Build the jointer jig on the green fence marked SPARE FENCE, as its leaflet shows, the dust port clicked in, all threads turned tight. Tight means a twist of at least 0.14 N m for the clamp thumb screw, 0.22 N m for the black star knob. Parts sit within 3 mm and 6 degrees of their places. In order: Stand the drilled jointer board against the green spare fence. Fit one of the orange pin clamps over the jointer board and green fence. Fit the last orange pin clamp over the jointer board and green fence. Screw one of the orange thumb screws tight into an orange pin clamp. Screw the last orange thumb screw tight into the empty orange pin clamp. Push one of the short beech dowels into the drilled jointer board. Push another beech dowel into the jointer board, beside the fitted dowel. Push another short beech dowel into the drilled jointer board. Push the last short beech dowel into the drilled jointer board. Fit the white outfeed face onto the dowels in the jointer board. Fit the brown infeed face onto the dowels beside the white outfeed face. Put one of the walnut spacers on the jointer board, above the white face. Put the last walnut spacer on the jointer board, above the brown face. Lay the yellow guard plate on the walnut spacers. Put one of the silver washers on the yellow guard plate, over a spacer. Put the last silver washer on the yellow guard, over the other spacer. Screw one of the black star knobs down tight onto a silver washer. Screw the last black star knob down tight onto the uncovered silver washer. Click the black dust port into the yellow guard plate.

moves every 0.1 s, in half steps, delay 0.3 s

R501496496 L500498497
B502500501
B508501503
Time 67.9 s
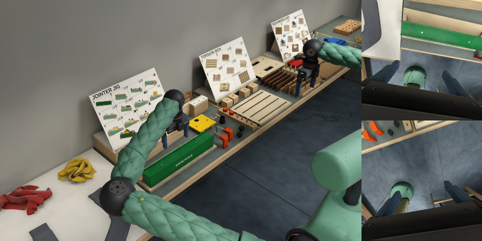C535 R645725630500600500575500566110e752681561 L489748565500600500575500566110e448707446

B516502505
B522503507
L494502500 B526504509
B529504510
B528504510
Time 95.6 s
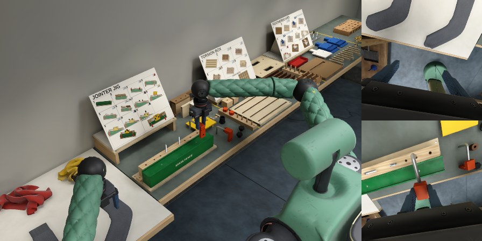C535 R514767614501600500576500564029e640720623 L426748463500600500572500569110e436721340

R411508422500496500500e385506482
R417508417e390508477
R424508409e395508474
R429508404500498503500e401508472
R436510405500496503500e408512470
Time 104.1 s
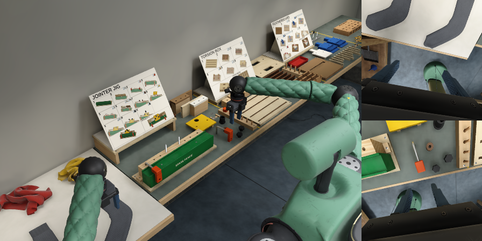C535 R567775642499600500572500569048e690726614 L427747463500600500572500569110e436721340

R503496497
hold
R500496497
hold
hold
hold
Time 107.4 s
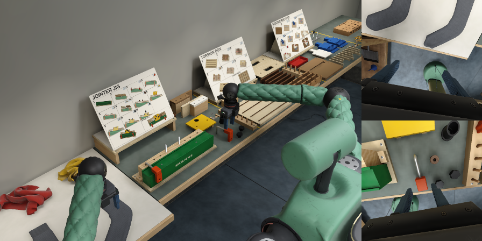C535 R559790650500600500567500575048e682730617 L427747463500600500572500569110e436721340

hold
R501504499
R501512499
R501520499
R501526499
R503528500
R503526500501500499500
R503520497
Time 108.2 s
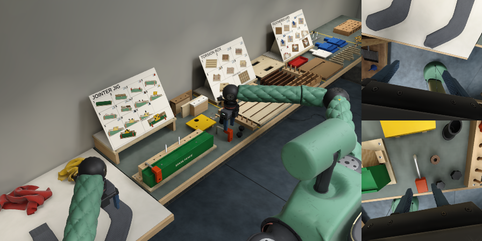C535 R559794650500600500567500575048e682732617 L427747463500600500572500569110e436721340

R501512499
R501504499
hold
R501496499500500500467
hold
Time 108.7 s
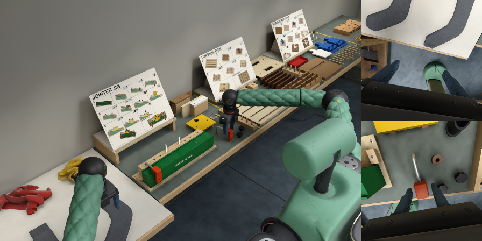C535 R559800650501600500567499575048e681733617 L427747463500600500572500569110e436721340

hold
hold
hold
hold
R503490500
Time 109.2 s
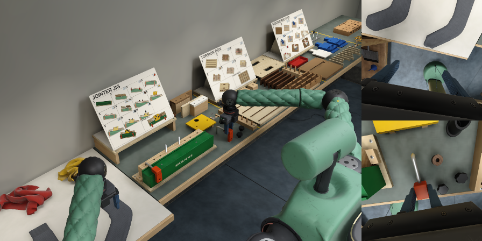C535 R559800650501600500567499575029e681733617 L427747463500600500572500569110e436721340

R503480500e492492503
R501464499e487484504
R500452497
R501436499
R501426499
R496424493
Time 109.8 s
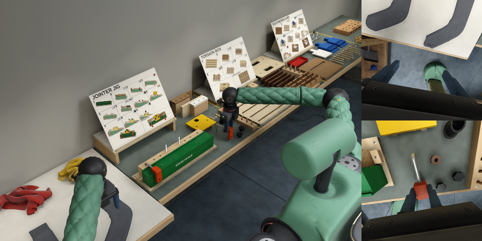C535 R559793650501600500567499575029e682730617 L427747463500600500572500569110e436721340

R487432487
R475444477500502500500
R460458466500504500500e455482511
R442472450500504500500e441482514
R429486441500504500500
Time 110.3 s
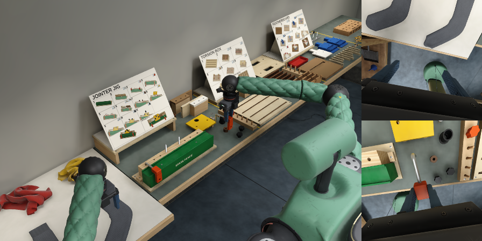C535 R556776648500600500567499574029e679726618 L427747463500600500572500570110e436721340

R424498435500506500500
R426506438499506501500
R439510448499504501500
R455508460500504500500e445500507
R472508475
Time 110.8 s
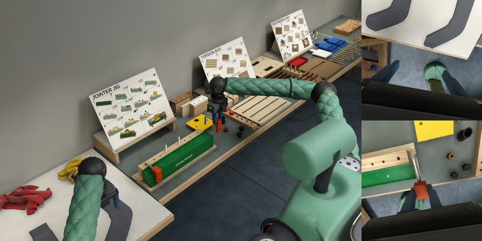C535 R537773633501600500571499571029e663724621 L426748463500600500572500569110e436721340

R486506486
R496502493500500503500
hold
hold
hold
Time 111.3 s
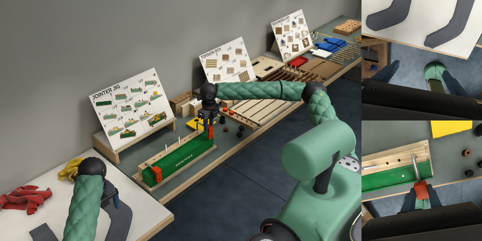C535 R530776626500600500572499570029e656724622 L426747463500600500572500569110e436721340

hold
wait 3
R504496501
hold
R503498500
hold
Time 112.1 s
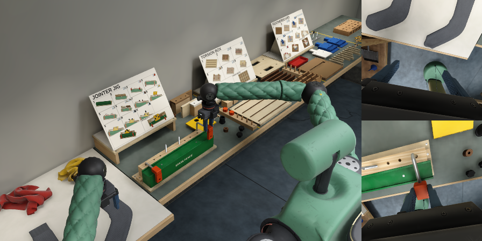C535 R530776626500600500572500570029e656724622 L426748463500600500572500569110e436721340

hold
hold
hold
R503496500
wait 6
R503500500
R504504499
R504510499500502500500
R503516500
R503518500
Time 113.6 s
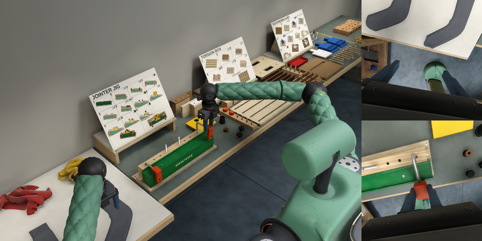C535 R530777626500600500572500570029e656724622 L426748463500600500572500569110e436721340

R504516499
R503510500
R503506500
hold
hold
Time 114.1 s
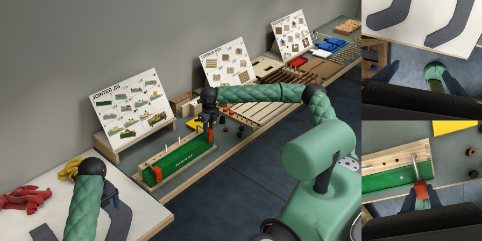C535 R530781626500600500572500569029e657727622 L426748463500600500572500569110e436721340

hold
R503502500
R503510500
R503518500
R503522500
R503522500
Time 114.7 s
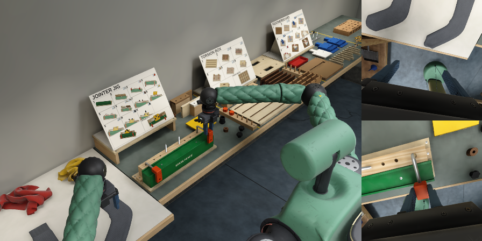C535 R530783626500600500572500569029e657727622 L426747463500600500572500569110e436721340

R503522500
R503514500
R503508500
R503502500
hold
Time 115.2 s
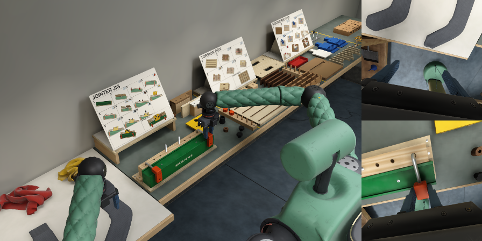C535 R530789626500600500572500569029e656730622 L426748463500600500572500569110e436721340

hold
R503500500500500500513
hold
hold
hold
hold
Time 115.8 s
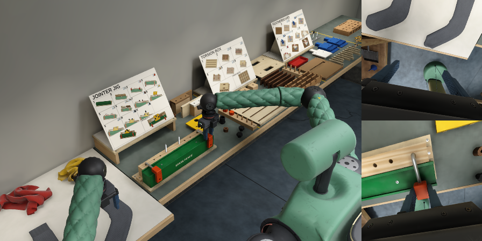C535 R530790626500600500572500569042e656730622 L427748463500600500572500569110e436721340

hold
R504488499e487496501
R503478500e487492501
R504466501e489488500 Le494494511
R506458503500500500503e490490501
R511454517500496500500e494486500 Le493504513
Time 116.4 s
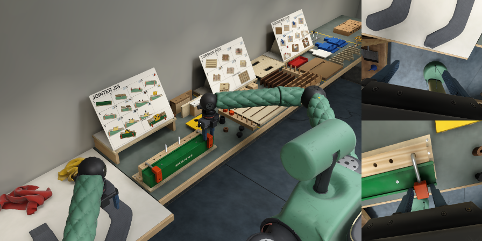C535 R530788627500600500572500569042e656729622 L426747463500600500572500569110e436720340

R518458533500494500500
R528474551500490500500
R537484568499486501500
R548506585500484500500
R551518596500482500500e520508497
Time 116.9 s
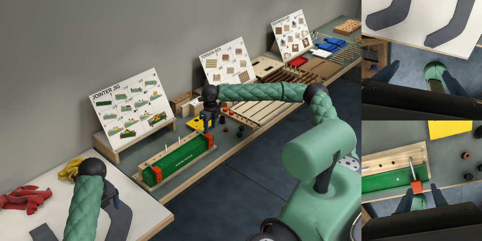C535 R533778633500600501569500572045e660725622 L426748463500600500572500569110e436721340

R554524602500480500500e510508499
R557528605500480500500e510510499
R555528603500480500500
R554522602503480500500
R557528602503480500500
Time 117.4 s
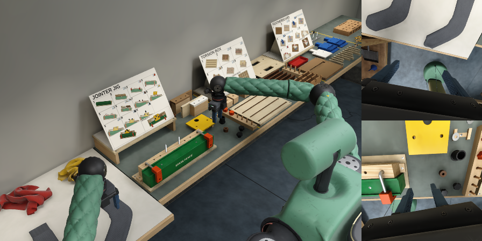C535 R547784660500600499555501583045e667728621 L427748463500600500572500570110e436722340

R557526605501480501500e487510504
R552526603501480501500
R547524595503482500500
R542522579501486499500
R535514564501488499500
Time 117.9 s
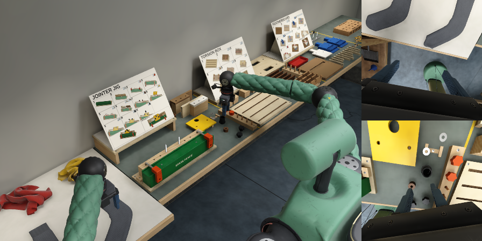C535 R561791688500600499538501592045e669730621 L427747463500600500572500569110e436721340

R524508544503490500500
R514504528503494500500
R507500513
hold
hold
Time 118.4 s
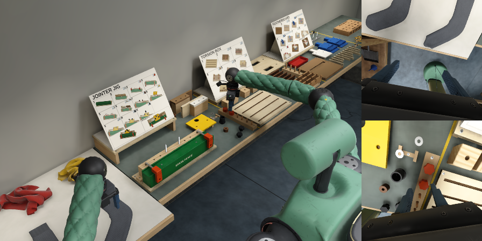C535 R569796704500600500528500596045e665733621 L427747463500600500572500569110e436721340

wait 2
R500496497
R499494496
hold
R500496497
hold
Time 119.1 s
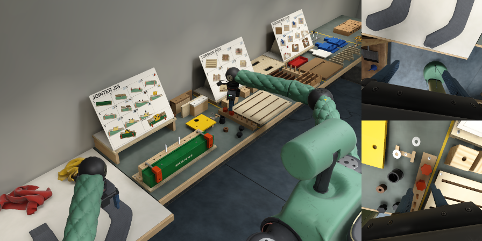C535 R569796705500600500528500596045e665733621 L427747463500600500572500569110e436721340

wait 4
R503504497
R504512496e483506503
R504520496e483504503
R504524496
R504528496
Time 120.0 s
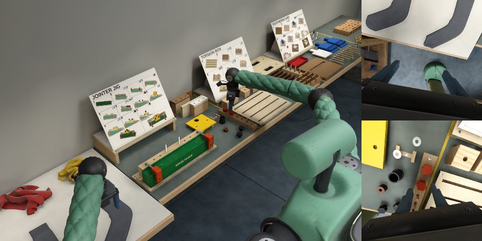C535 R569797704501600500528500596045e665733621 L427747463500600500572500569110e436721340

R503526497500498503500
R503520497
R503512497500500500500
R501504499
hold
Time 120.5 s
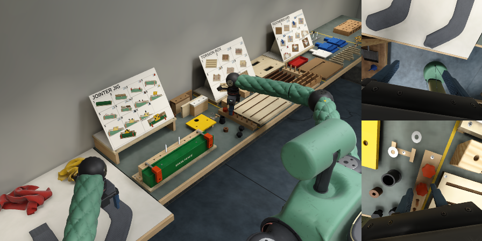C535 R570805704499600500527500596045e666735621 L427747463500600500572500569110e436721340

hold
hold
R501496499500500500467
hold
hold
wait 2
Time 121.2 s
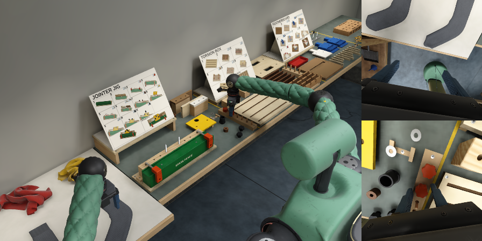C535 R570806704500600500528500596045e666736621 L427747463500600500572500569110e436721340

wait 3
R501488496
R501476496
R501460499
R500448497
R494438489503492503500
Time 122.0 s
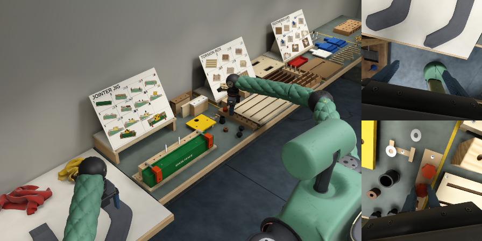C535 R570805704500600500528500596025e666735621 L427747463500600500572500569110e436721340

R489432477504482504500e503478500
R480440460508468506500e508478500
R468450445514454508500
R456466428518440510500
R449478415524428510500
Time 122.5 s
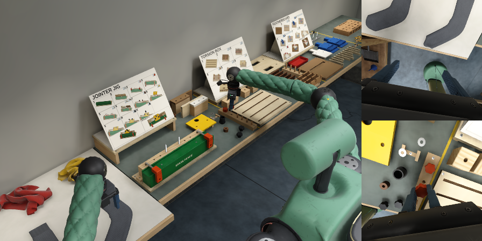C535 R568790701497600503518498598025e671730620 L427747463500600500572500569110e436721340

R443484407528422509500
R441486401531420506500e518502493
R439486400537420503500e511498497
R442484402540422500500e504498499
R442486402541424496500e496498501
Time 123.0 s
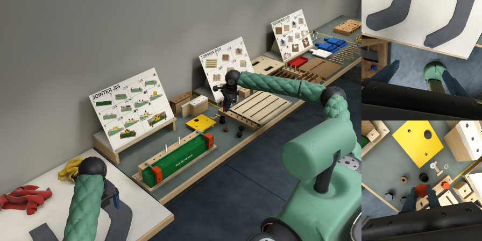C535 R554783679483597519457476587025e681729618 L427747463500600500572500570110e436721340

R441484401544424493500
R441484401547426490500
R441486401550430487500
R441488398554430486500e460496511
R442490400557432483500e453492513 Le494500511
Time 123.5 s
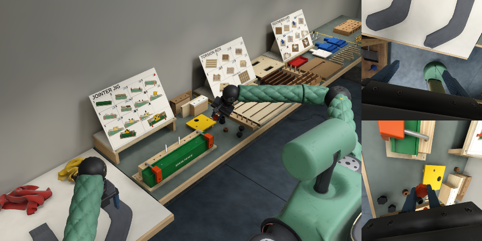C535 R538779652466587537413456522025e682728617 L427747463500600500572500569110e436721340

R443496401559438480500e438492514
R442502400562440477500e428498516
R442500402562444475500e417492516
R445510402564448473500e404494514
R443510401568452472500e395492514
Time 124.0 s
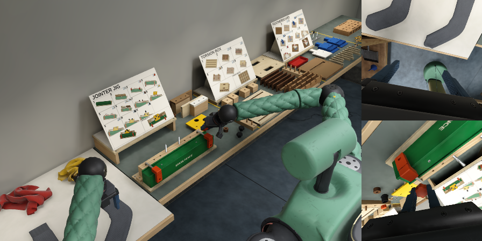C535 R521778625451570552417482447025e670726620 L427748462500600500572500570110e436721340

R446512401569454470500e381484508
R446514404569460468500
R445510400572462465500
R448520402574468463500
R449522404574472463500
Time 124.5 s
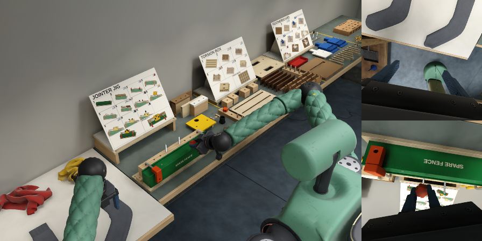C535 R505781598439547564454545423025e641722623 L426747463500600500572500570110e436720340

R451530408572478465500e335492465
R456532417569482465500
R460536421569486465500
R462536425565490466500
R466538432558494470500
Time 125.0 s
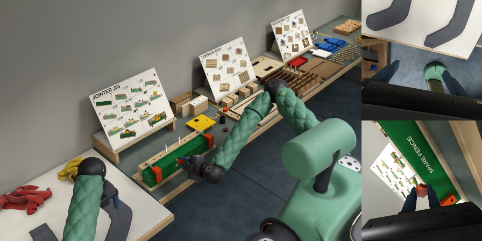C535 R490788572433522571497594467025e597716614 L426748462500600500572500569110e436721340

R472534441552496473500
R477524455540500477500
R486514472525502486500
R496508484513500493500
R501502493506500497500
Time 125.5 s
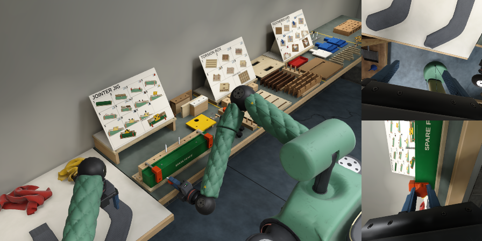C535 R480798554431501572526594524025e562713595 L426748462500600500572500569110e436721340

hold
hold
hold
hold
hold
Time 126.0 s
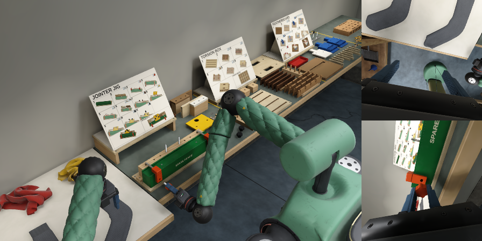C535 R479800551431498573531590532025e557713591 L427747463500600500572500569110e436721340

R504498501
hold
hold
hold
hold
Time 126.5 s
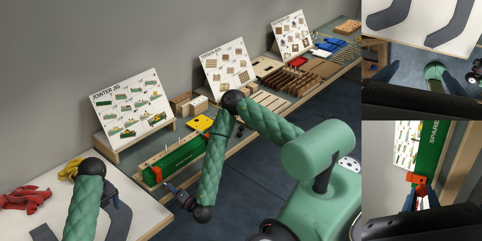C535 R479800551431498573531590532025e558714591 L426748463500600500572500570110e436721340

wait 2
R500496503
R497496506
R494496511500498500500
R490496516
R486496517
R486496517499500501500
R487496516
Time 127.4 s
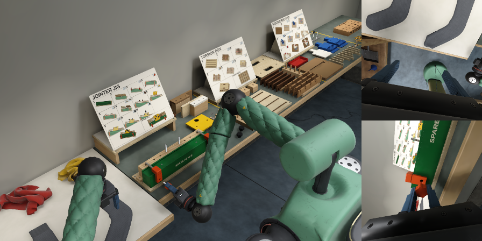C535 R478800552431498572531590532025e558713592 L426748463500600500572500569110e436721340

R492496511
R494496508
R497496506
hold
R501498501
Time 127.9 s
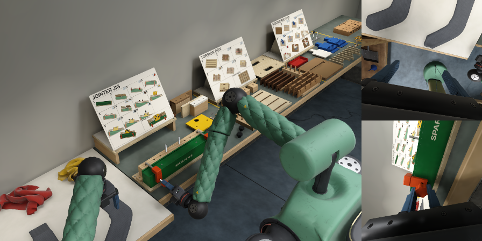C535 R473800557431498572530590532025e559712592 L426748463500600500572500569110e436721340

R501498501
hold
hold
R503496500466498534500
R503496500433496569500
